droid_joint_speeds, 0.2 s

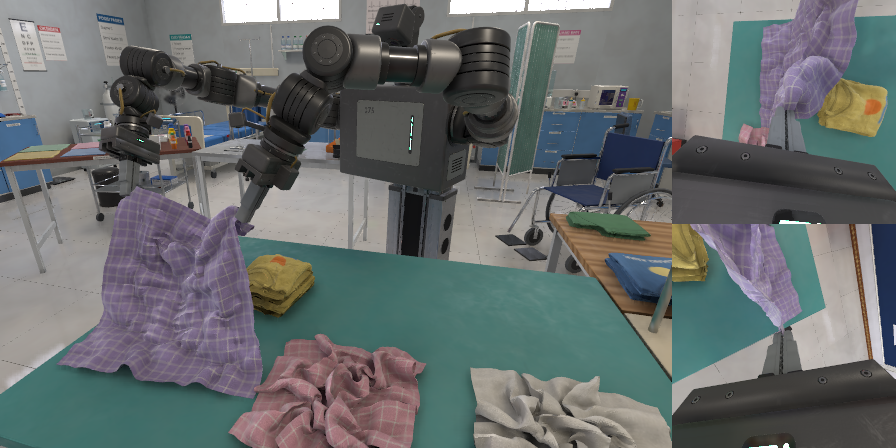R joints 105 23 -94 49 -68 17 12, 761 -230 1052, 40 36 -85, 84 24 49, 2. L joints 110 17 -102 73 -59 13 77, 696 74 1054, 36 -36 -86, -92 -30 -26, 1. Torso joints 674. Base. Camera 1061 580 1277, -71 -59 -37, -64 77 0

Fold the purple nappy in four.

[0.01, 0.02, 0.03, 0.00, -0.02, 0.02, 0.04, 1.00, 0.01, 0.02, 0.02, 0.01, 0.00, 0.00, -0.02, 1.00, 0.000, 0.000, 0.000, 0.00]
